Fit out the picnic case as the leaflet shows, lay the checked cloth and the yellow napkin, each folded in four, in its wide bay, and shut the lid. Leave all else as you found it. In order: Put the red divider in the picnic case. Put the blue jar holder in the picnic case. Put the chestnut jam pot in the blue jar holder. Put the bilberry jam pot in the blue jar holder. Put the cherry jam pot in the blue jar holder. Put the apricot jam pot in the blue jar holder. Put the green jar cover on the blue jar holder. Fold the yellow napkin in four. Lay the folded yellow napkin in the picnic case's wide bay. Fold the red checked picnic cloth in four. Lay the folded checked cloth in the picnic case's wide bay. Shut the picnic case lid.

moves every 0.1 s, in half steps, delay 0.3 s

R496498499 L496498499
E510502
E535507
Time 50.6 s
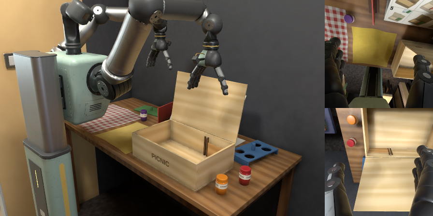C519 R545563505501600500426501567126t500425645i523574647m500574647r477574647e487490455 L497562624500600500573500432126t500576645i523426647m500426647r477426647e420495607

E568513
E598518
E613521
E610521
E588517
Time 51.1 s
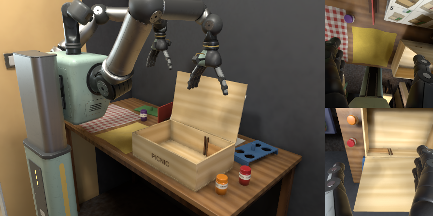C519 R545563505501600500426501567126t500425645i523574647m500574647r477574647e487490455 L497562624499600500573500432126t500576645i523426647m500426647r477426647e421495607

E553510
hold
hold
hold
hold
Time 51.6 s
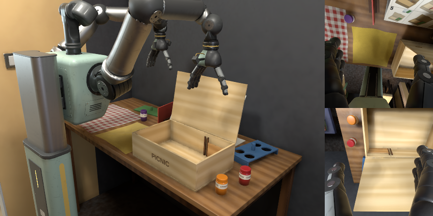C519 R545563505501600500426501567126t500425645i523574647m500574647r477574647e487490455 L497562624499600500573500432126t500576645i523426647m500426647r477426647e421495607

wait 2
R497496500
R497490500e503492503 L496492498e503496500
R497478500e504480502 L497480500e503482500
R494466500e504468502 L496466501e504470499
R494456500e503460503 L494456500e504462496
R497446500e500454508 L496446498e506458489
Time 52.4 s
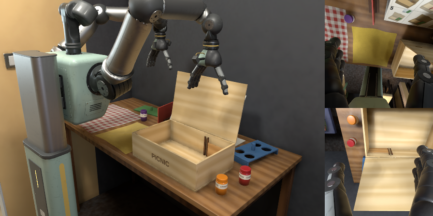C519 R545562505501600500426501567126t500425645i523574647m500574647r477574647e487488455 L497561624499600500573500432126t500576645i523426647m500426647r477426647e421493607

R497446500e501452507 L496448498e506458489
R497452500e503456506 L496452498e506460495
R497456500e503458503 L496456501e506462497
R497458500e503460503 L497458500e506462497
R497456500e503458503 L497458500e504462499
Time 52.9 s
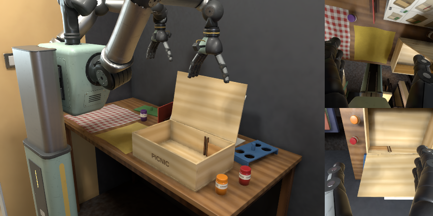C519 R545549505501600500426501567126t500425645i523574647m500574647r477574647e487476456 L497548624499600500573500432126t500576645i523426647m500426647r477426647e421481606

R497456500e504458502 L494458500e504462499
R494458500e504460502 L494458500e503462500
R496458501e504460502 L496458498e504462499
R497458500e504458502 L496458498e504462499
R497456500e503458503 L497458500e504462499
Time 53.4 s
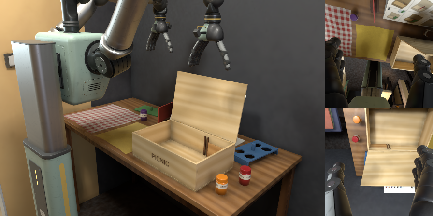C519 R545538505501600500426501567126t500425645i523574647m500574647r477574647e487464456 L497537624499600500573500432126t500576645i523426647m500426647r477426647e421469606

R496456498e504458502 L496456501e504460499
R494464500e507462499 L494464500e503462503
R496474501e509470498 L494476500e502470509
L496490498
R497496500
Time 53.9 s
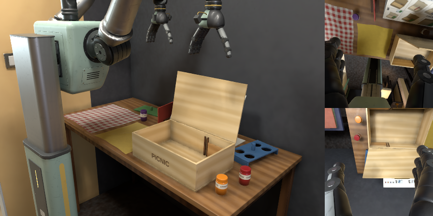C519 R545527505501600500426501567126t500425645i523574647m500574647r477574647e487453456 L497525625499600500573500432126t500576645i523426647m500426647r477426647e421458606

hold
hold
hold
hold
R494498497
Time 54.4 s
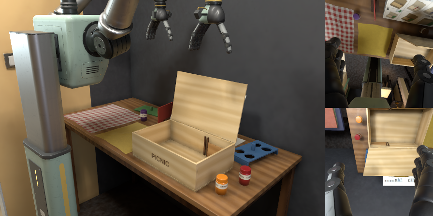C519 R545525505501600500426501567126t500425645i523574647m500574647r477574647e487451455 L497524624499600500573500432126t500576645i523426647m500426647r477426647e421456607

R497502494503502500500
R499510490504506502500
R501518483504510502500
R501526477506512503500
R498532474508512503500
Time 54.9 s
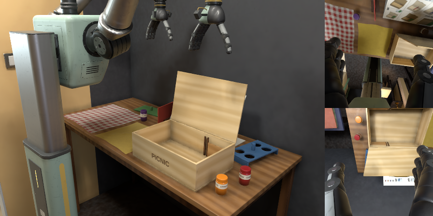C519 R545526504500600502427499569126t500425645i523574647m500574647r477574647e488453453 L497524624499600500573500432126t500576645i523426647m500426647r477426647e421456607

R497542476511514506500
R497552476511518509500
R495562480511518509500
R492570488512516510500
R486578499512516513500e528572463
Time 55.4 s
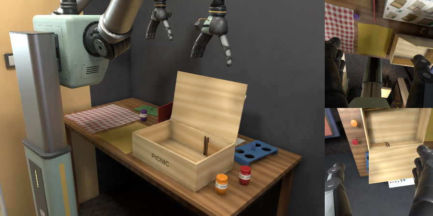C519 R546537498495599510438489578126t500425645i523574647m500574647r477574647e490463443 L497523624499600500573500432126t500576645i523426647m500426647r477426647e421456607

R483586511511516515500e535582465
R479590525511514515500e539590472
R473592538512510516500e540590482
R467590552511506517500e546590493
R460586566508504517500e551590502
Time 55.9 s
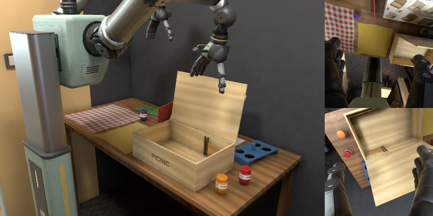C519 R543559500485596523453473584126t500425645i523574647m500574647r477574647e497484433 L497524624499600500573500432126t500576645i523426647m500426647r477426647e421456607

R453580579506502516500e555590515
R448572588504498513500e558584528
R445564591502494511500e560574542
R439556594501492510500e561564555
R438546592500490506500e561552563
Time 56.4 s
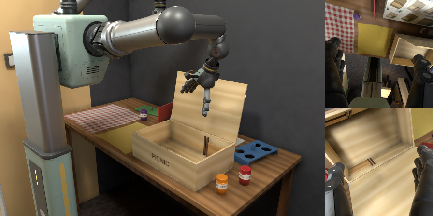C519 R530584522470590531460459582126t500425645i523574647m500574647r477574647e511507436 L497524624499600500573500432126t500576645i523426647m500426647r477426647e421456607

R438538587496486501500e556540570
R439530578493486498500e555526577 L494498500
R442524570493486495500e552512580
R448520559492486491500e545498581
R456516546491488487500e538486579
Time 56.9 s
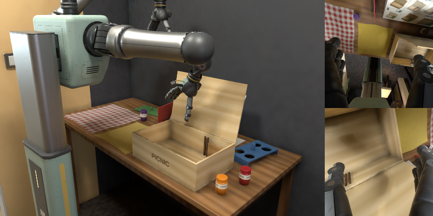C519 R516595543464590525454460579126t500425645i523574647m500574647r477574647e527520454 L497523624499600500573500432126t500576645i523426647m500426647r477426647e420456607

R463512537491488484500e533474578
R471510527491488484500e527470573
R481508518489490483500e521464570
R488504511490492480500e516460567
R495502507492494480500e507460561
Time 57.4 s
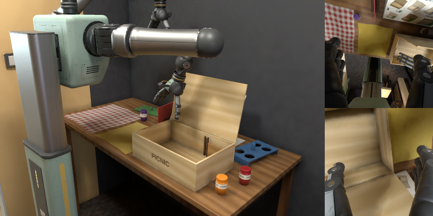C519 R505600555472595513441473576126t500425645i523574647m500574647r477574647e537516475 L497524625499600500573500432126t500576645i523426647m500426647r477426647e421456607

R501502501491496481500e505462553
R507500499492496483500e501462545
R509498498495496483500e498464540
R510498496496498484500e496466534
R507496496496498487500e496472528
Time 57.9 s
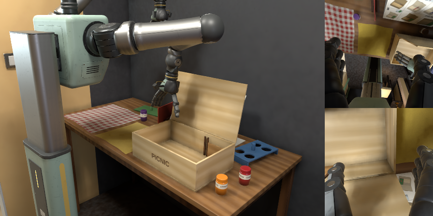C519 R505601556489599503433490574126t500425645i523574647m500574647r477574647e539505490 L497524625499600500573500432126t500576645i523426647m500426647r477426647e421456607

R506496497496498490500e498482521
R503496497497500494500
R500498497
hold
hold
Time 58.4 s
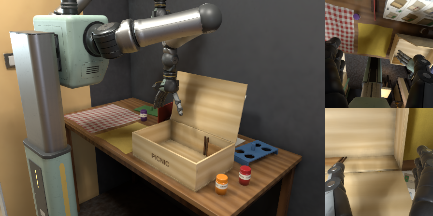C519 R508601556499600500432500573126t500425645i523574647m500574647r477574647e538499496 L497523624499600500573500432126t500576645i523426647m500426647r477426647e421456607

hold
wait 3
R494496500
hold
hold
hold
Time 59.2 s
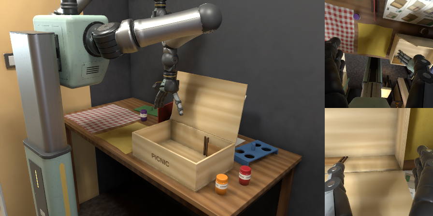C519 R508601555499600500432500573126t500425645i523574647m500574647r477574647e538499496 L497523624499600500573500432126t500576645i523426647m500426647r477426647e421456607

R494500500500482500500t500502500i500498500m500498500r500497500 L481516515t500497500i500503500m500503500r500503500e486496521
R493502498500466500500t500506500i500494500m500494500r500494500 L467536533500498500500t500494500i500506500m500506500r500506500e471496545
R492502500500460500500t500509500i500491500m500491500r500491500 L454554548500496500500t500491500i500509500m500509500r500509500
R493502501500462500500t500511500i500489500m500489500r500490500 L447564557501494501500t500489500i500510500m500510500r500510500
R493502498500460500500t500510500i500489500m500489500r500489500 L441572563t500490500i500511500m500511500r500511500
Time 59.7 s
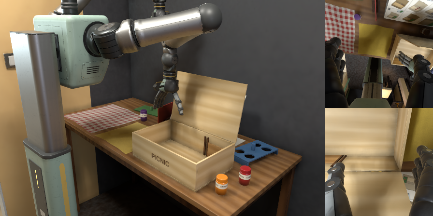C519 R507601555499600500423499564126t500427645i523571647m500571647r477571647e538498497 L494527628499600500574501432126t500573645i523429647m500429647r477429647e417455612

R493504498500460500500t500508500i500489500m500489500r500489500e500494508 L439576564501496501500t500492500i500511500m500511500r500511500e461532579
R493504495500460500500t500506499i500489499m500489499r500489499 L438578565501494501500t500494500i500511500m500511500r500511500
R493502498500462500500t500506499i500489499m500489499r500489499 L436578567503494500500t500494500i500511500m500511500r500511500
R492502497500462500500t500506500i500489500m500489500r500489500 L435578568503494500500t500494500i500511500m500511500r500511500
R493502498500460500500t500508499i500489500m500489500r500489500 L436576567501496501500t500493500i500511500m500511500r500511500
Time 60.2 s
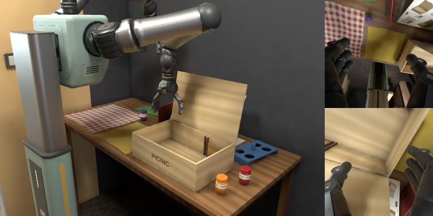C519 R506603555500600500405500531097t500440646i523555647m500555647r477555647e538498498 L479547645498600501577502436097t500560646i523445647m500445647r477445647e405461633

R493502498500460500500t500509499i500494500m500494500r500494500 L436578567501496501500t500492499i500511500m500511500r500511500
R493502498500462500500t500510500i500495500m500495500r500495500 L439576567501494501500t500491499i500512500m500512500r500512500e468556554
R493502498500462500500t500510500i500495500m500495500r500495500 L439576567501494501500t500490500i500512500m500512500r500512500e466566555
R493502498500460500500t500510500i500496500m500496500r500496500 L436580567501494501500t500490500i500505500m500505500r500505500e465568551
R493502498500460500500t500502500 L438578565504496502500t500490500i500505500m500505500r500505500e467564544
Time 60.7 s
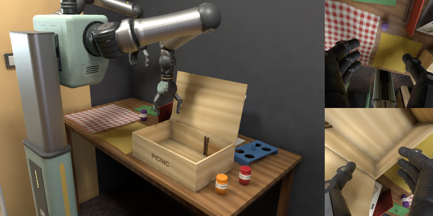C519 R505604555500600500400500494075t500450645i523542646m500542646r477542646e538498499 L463569663497600502580503440072t500551645i523461647m500461647r477461647e394472648

R493502495500462500500t500514499i500491499m500491499r500491499 L438576565504496502500t500490500i500503500m500503500r500503500e470558536
R493504495500462500500t500501500i500499500m500499500r500499500 L438576565501494501500t500490500e470564533
R494504497500460500500t500504500i500499500m500499500r500499500 L439576564501494501500t500497499i500503499m500503499r500503499e472564529
R494502497500460500500t500499501i500504501m500504501r500504501e503512503 L447568557501496501500t500486497i500508498m500508498r500508498e475562523
R494502497500462500500t500499500 L453556549503496500500t500498500i500501500m500501500r500501500e484554518
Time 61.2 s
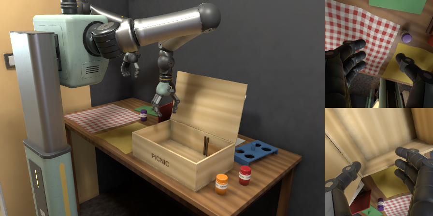C519 R503605554500600500409500458055t500461645i523534646m500534646r477534646e538498500 L447591682495600503583505444051t500538645i523469647m500469647r477469647e384490660

R494504497500462500500 L462544538t500498500
R494502497500464500500 L472532526503498500500t500501501
R496500496500478500500 L484516512i500498500m500498500r500498500e501522504
Le504512502
L500498497500500500500t500499500
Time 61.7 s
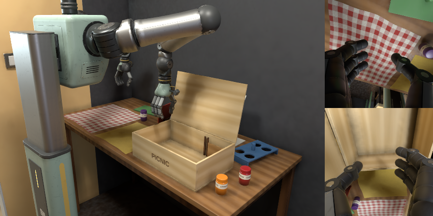C519 R502606554501600500430501428060t500460645i523538647m500538647r477538647e538500500 L436606695495600504584506447043t500532645i523471647m500471647r477471647e378501664

R499500499500500500500
hold
L497498497 B500494499
B500484498
B500473496
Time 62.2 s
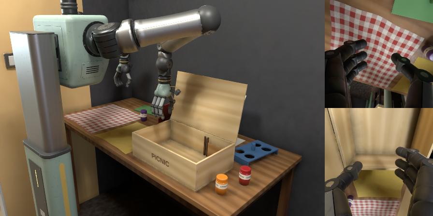C519 R502606554501600500433500426060t500460645i523538647m500538647r477538647e539500500 L435606695494600504584507447044t500532645i523470646m500470646r477470646e378503664

R507500490501500501500 B501463494
B501453493
B501446493
B500440491
B500436490
